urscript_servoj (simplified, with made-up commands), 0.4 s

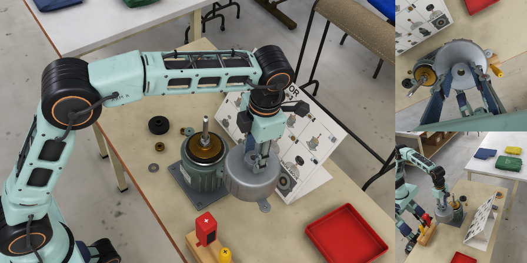R joints 5 25 -13 76 6 80 -5, 546 -131 345, 0 0 -100, -23 -97 0, 43. Torso joints 307. Base. Camera 141 -516 1130, 33 52 -79, 84 -54 0
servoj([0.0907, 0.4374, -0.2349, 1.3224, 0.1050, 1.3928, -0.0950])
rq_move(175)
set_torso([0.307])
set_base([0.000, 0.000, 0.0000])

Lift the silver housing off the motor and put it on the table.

servoj([0.1226, 0.5101, -0.2440, 1.4835, 0.1367, 1.1615, -0.0752])
rq_move(195)
set_base([0.000, 0.000, -0.0001])
